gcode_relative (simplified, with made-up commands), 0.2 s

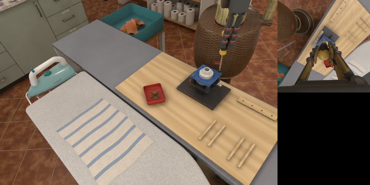R 500 21 288, 1 -2 -100, 95 30 1, 31. Camera 1192 33 747, -56 -35 -75, -41 90 -12

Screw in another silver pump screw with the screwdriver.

G91 G1 X-0.9 Y2.1 Z0.0 A-0.3 B0.3 C-24.6 S21.7
